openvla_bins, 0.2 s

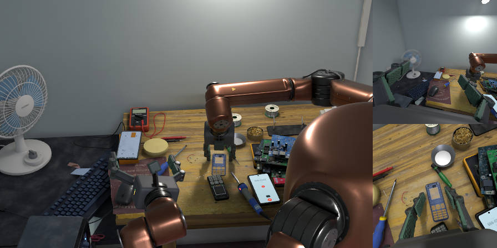R 113 107 1964, 5 52 85, 100 2 -8, 62. L -112 83 1445, -27 -48 83, 94 7 34, 138. Camera 1230, -2 -82 -57

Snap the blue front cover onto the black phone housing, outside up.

128 131 130 128 128 128 114 128 128 128 128 128 128 255
